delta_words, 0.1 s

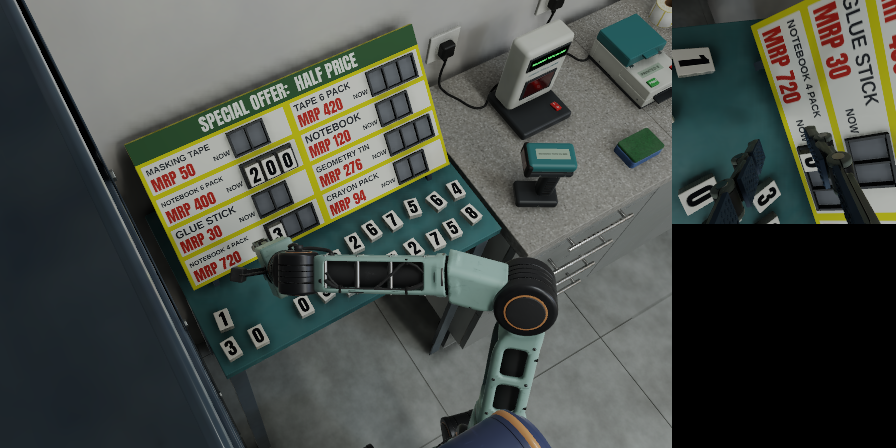R -121 1231 596, -27 84 48, -38 -55 75, 50. Base. Camera 1334, 1 87 48, 100 -2 0

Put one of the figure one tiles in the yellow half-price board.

R left 37 down 7 near 42 tipnear 12 cw 1 tipright 6 B500500500
